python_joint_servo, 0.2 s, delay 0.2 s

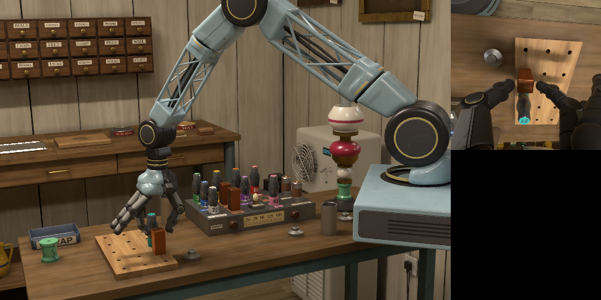R joints 4 48 -5 96 11 35 -59, 768 -88 102, 3 4 -100, 74 67 5, 42, tips 0 -35 176, 30 124 157, 0 31 178, -30 122 159. Torso joints 563. Base. Camera 44 1346 669, 33 -92 -21, -94 -33 -3
arm.servo_j([0.075, 0.838, -0.091, 1.674, 0.187, 0.615, -1.022])
arm.gripper.move(0.042)
arm.move_thumb(0.000, -0.035, 0.176)
arm.move_index(0.030, 0.124, 0.157)
arm.move_middle(0.000, 0.031, 0.178)
arm.move_ring(-0.030, 0.122, 0.159)
torso.move(0.563)
base.move(0.000, 0.000, 0.000)

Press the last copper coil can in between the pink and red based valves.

arm.servo_j([0.078, 0.847, -0.087, 1.675, 0.188, 0.602, -1.024])
arm.gripper.move(0.017)
arm.move_thumb(0.000, -0.027, 0.176)
arm.move_middle(0.000, 0.021, 0.178)
arm.move_ring(-0.030, 0.125, 0.157)
